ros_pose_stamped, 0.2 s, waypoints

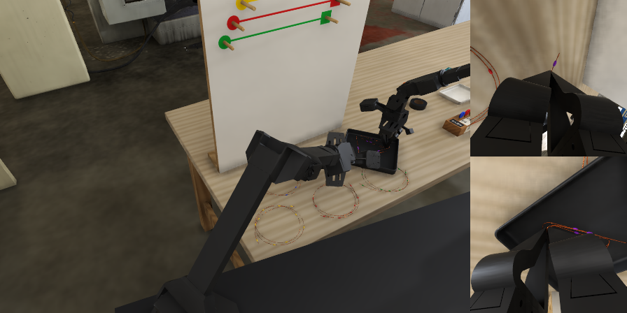R 452 -267 785, -2 3 -100, -52 85 4, 1. L 428 -30 803, 59 -24 -77, 69 -33 64, 0. Camera -156 424 1476, 71 -20 -67, -31 -95 -5
right_pose: {position: {x: 0.4521, y: -0.2669, z: 0.7849}, orientation: {x: 0.270, y: -0.963, z: -0.017, w: 0.006}}
right_gripper: {position: 0.0006}
left_pose: {position: {x: 0.4282, y: -0.0304, z: 0.8028}, orientation: {x: 0.792, y: 0.506, z: 0.197, w: 0.278}}
left_gripper: {position: 0.0000}

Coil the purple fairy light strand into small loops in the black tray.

right_pose: {position: {x: 0.4523, y: -0.2672, z: 0.7809}, orientation: {x: 0.269, y: -0.963, z: -0.017, w: 0.005}}
right_gripper: {position: 0.0220}
left_pose: {position: {x: 0.4285, y: -0.0303, z: 0.8021}, orientation: {x: 0.792, y: 0.507, z: 0.198, w: 0.278}}
